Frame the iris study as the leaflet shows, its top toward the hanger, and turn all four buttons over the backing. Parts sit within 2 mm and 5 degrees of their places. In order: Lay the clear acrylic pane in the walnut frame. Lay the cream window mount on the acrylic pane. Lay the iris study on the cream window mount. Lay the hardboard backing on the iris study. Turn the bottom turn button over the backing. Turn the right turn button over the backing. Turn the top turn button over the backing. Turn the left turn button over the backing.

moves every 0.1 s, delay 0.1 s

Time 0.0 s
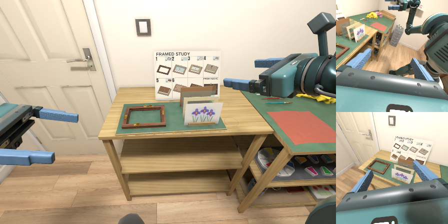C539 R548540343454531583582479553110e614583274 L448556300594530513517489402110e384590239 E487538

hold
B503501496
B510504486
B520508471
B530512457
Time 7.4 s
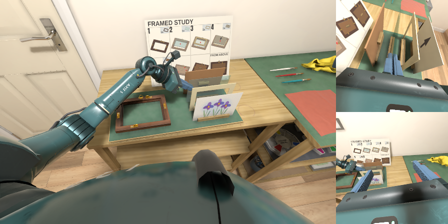C552 R593536313495531595597479512110e623578223 L523606369581557514518500402002e434591303 E513551

L500498500
L500491500
L500482500
L498476500499500500500
L494475499498500500500
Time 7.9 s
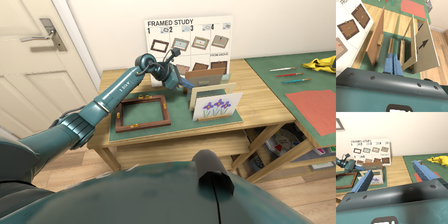C552 R593536313495531595597479512110e623578223 L523602369580558514518500402001e433590304 E513551

L482477497495500499500
L468483495491500498500e482497498
L456487493488500497500
L450490492486500497500
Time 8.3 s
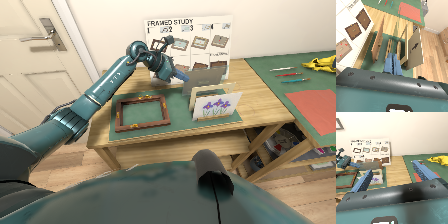C552 R593536313495531595597479512110e623578223 L516593368581558510518492402001e429587306 E513551

L448490492485500498500
L449491492485500498500
L449491491485500497500
L449492491485500498500
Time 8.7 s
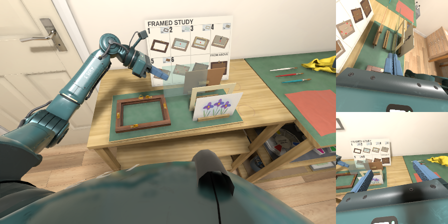C552 R593536313495531595597479512110e623578223 L495588364583556499517472406001e416585303 E513551

L456496492484499499500
L465500494483498501500e489495497
L475505494482498503500
L481507495482497504500
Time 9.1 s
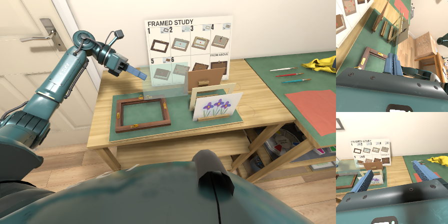C552 R593536313495531595597479512110e623578223 L476586360584553488518451415001e407582300 E513551

L483509495482497504500
L483509494482497504500
L482509494482497505500
L483508495482497505500
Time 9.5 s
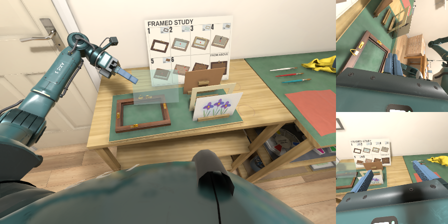C552 R593536313495531595597479512110e623578223 L468589358582553477525431432001e406580300 E513551

L483508495482497505500
L484507495482497504500e495492501
L483508494483497504500e493491501
L483508495482496504500e493490502
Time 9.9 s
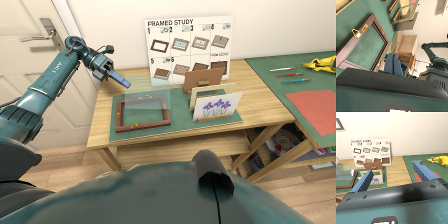C552 R593536313495531595597479512110e623578223 L461593356580551467533418454001e404578301 E513551

L485509495482496504500e495491503
L487510496482496504500
L492512497483495503500
L497514498485493501500
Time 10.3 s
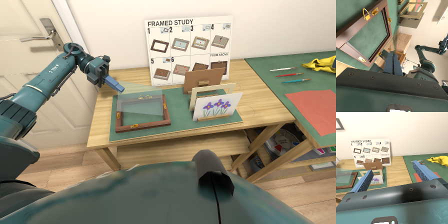C552 R593536313495531595597479512110e623578223 L454597354579545458540411479001e402574302 E513551

L500514499488494500500
L501510500491495500500
L501506500494497500500
L500504499497498500500
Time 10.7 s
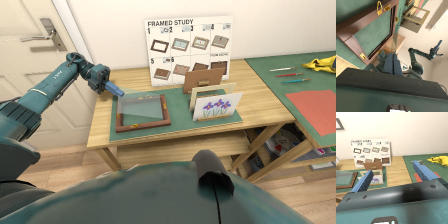C552 R593536313495531595597479512110e623578223 L454602353582538458541409499001e404576302 E513551

L500502500498499500500
L500501500
hold
hold
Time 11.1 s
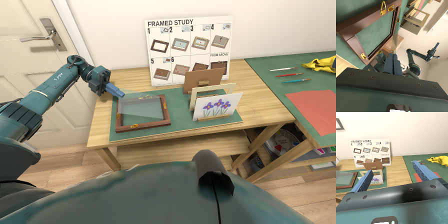C552 R593536313495531595597479512110e623578223 L454603353583536458541409503001e404577302 E513551

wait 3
R500500500500500500460 L500502500500500499500
R500500500500500500460 L501505500501499498500
R500500500500500500460 L502506499501499498500
R500500500500500500460 L501505499
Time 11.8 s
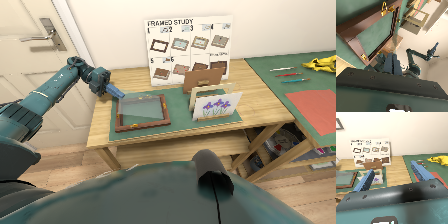C552 R593536313495531595597479512096e623578223 L454604353584535459540408503001e404577301 E513551

R500500500500500500460 L501503499500500499500
R500500500500500500460 L501503498499500499500
R500500500500500500460 L501504499498500499500
R500500500500500500466 L500505501498500499500
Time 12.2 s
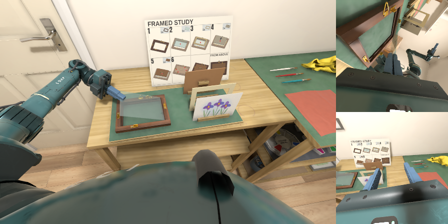C552 R593536313495531595597479512060e623578223 L454606352584534459539408503001e405578301 E513551

L500505501498501499500
L500504501498500499500
L501503501
L500502501
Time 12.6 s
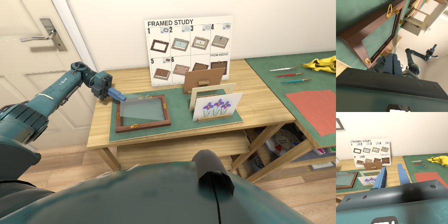C552 R593536313495531595597479512030e623578223 L454608353585532458538408506001e407579302 E513551

hold
L500500500
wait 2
L500500500500500500529
hold
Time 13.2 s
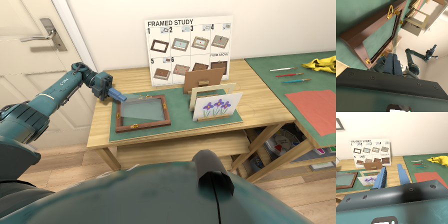C552 R593536313495531595597479512030e623578223 L454608353585532458538408506001e407579302 E513551

hold
hold
hold
hold
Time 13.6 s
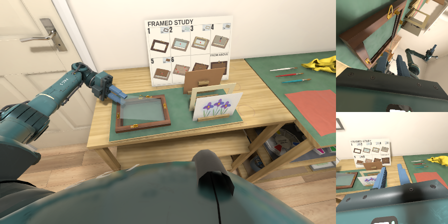C552 R593536313495531595597479512030e623578223 L454608353585532458538408506030e407579302 E513551

R499501501500500499500 L500501500500500501500
R496505504499497495500 L500503500499501505500
R492509509498494491500 L500506500498501510500
R490513513498491488500 L499509501498500514500
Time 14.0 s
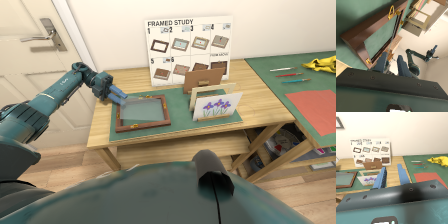C552 R592537314494532595596476514030e623578223 L454609353584534457540409507030e408578303 E513551

R488514514498490485500 L499511501497500517500
R487515514498490484500 L499511500497500518500
R487516515498490485500 L499510500497500518500
R487516515497489485500 L498509500497500518500
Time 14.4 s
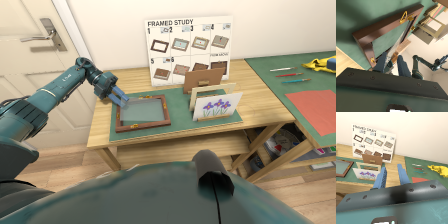C552 R588543319489537592587458527030e625574223 L454613353574550455560421510030e407576304 E513551

R487516515497489484500 L497507500498500516500
R487516515498490484500 L495505499499501510500
R487516515498490485500 L492503499499500505500
R487516515497489485500 L491501499499500502500
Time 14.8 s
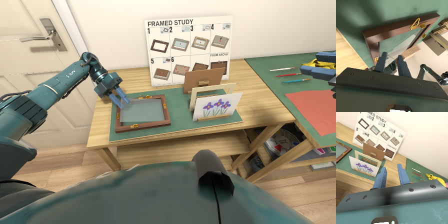C552 R582550326484544589569441541030e627570228 L453616353561564453576436513030e407574306 E513551

R488516516497489484500 L491498499
R488516515497490484500 L492491498
R488516515497490484500 L494484499501500500500
R488516515498489484500 L499480499503501499500
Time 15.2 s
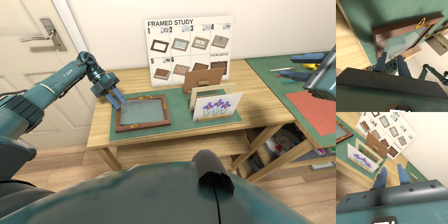C552 R577557333482552584547430553030e626569237 L449615352560564452577438513030e405573305 E513551

R488516515498489485500 L505480500505503498500
R488516514498490485500 L513486500510505497500
R488515514497490485500 L519491500514506496500
R489515515497490484500 L522495499516507495500
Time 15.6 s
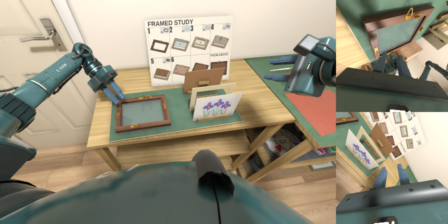C552 R572564339482559579521424561030e623570246 L451608352560567456576435505030e402571304 E513551

R489515515498490485500 L522496500516508495500
R490514513498492487500 L522496501516508495500
R493511510498493489500 L523496501516507495500
R496506505499496494500 L522496500516507495500
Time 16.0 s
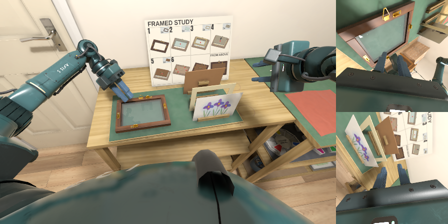C552 R567570345485565574495425565030e619570255 L461606352560573466571432480030e401572302 E513551

L522495500516507495500
L522495500516507495500
L523496500516507495500
L523496501516507495500
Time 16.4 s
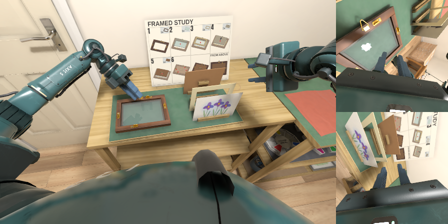C552 R566572347486567573488426566030e618570257 L470604352562575477563435457030e400574300 E513551

L524494501517508494500
L524494500516508494500
L523495500516507495500
L523495500516507495500
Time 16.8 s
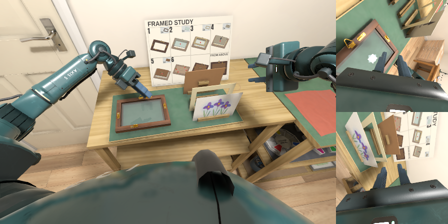C552 R566572347486567573489426566030e618570257 L480602353565575488552444436030e401576300 E513551

L522494500516507495500
L523494500516507495500
L523494500516507495500
L523494499516507495500
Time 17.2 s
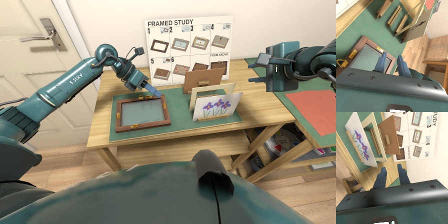C552 R566572347486567573489426566030e618570257 L490600353570572499541458419030e403578300 E513551

L522494499516507496500
L523494500516507495500e510510499
L523494500516507495500
L524494499516507495500
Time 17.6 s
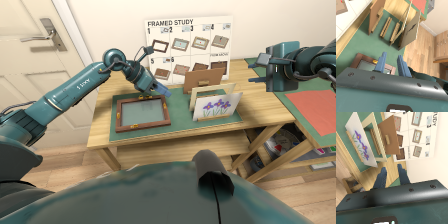C552 R566572347486567573489426566030e618570257 L500597353575566507530477407030e406581299 E513551

L524495499516507496500
L524500501512506496500
L524506502508504497500
L520509502
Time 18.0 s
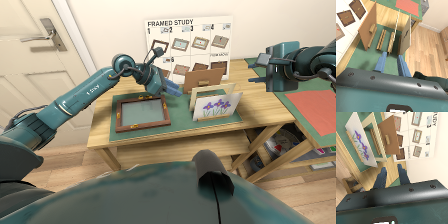C552 R566572347486567573489426566030e618570257 L510596353579559513519496402030e411585300 E513551

L515508502502500500500
L509506502
L505504501500500500500
hold
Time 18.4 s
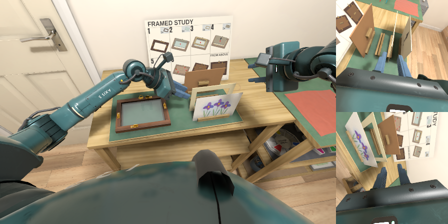C552 R566572347486567573489426566030e618570257 L517600354580558514518500402030e416587301 E513551

hold
L500500500
hold
L501501500
L505504501
L510507502
